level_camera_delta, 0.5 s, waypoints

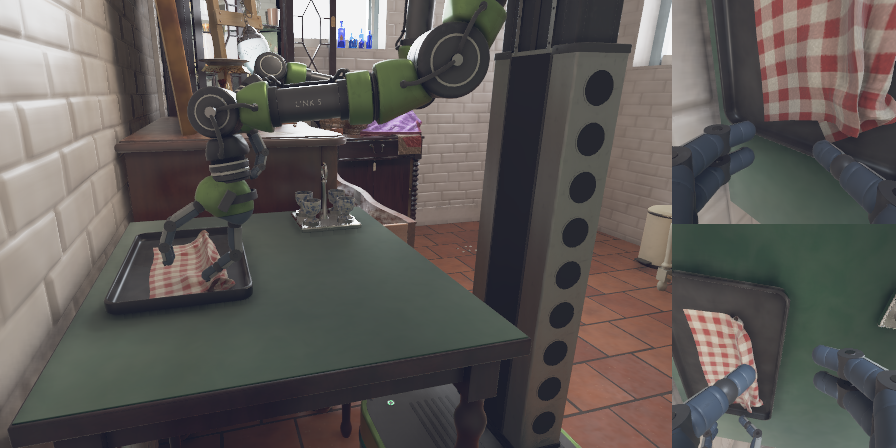R -211 168 952, 1 96 -29, 87 14 47, 45, tips 0 -32 145, 12 31 146, -12 31 147. L -227 257 637, -49 84 -22, 83 53 18, 46, tips 0 32 145, 12 -31 147, -12 -31 146. Base. Camera 320, 0 29 96, 100 0 0

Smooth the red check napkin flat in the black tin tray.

R501500500500500500501t500499500i500501500m500500500 L500522500500500500501t500500500i500500500m500499500 B500500500
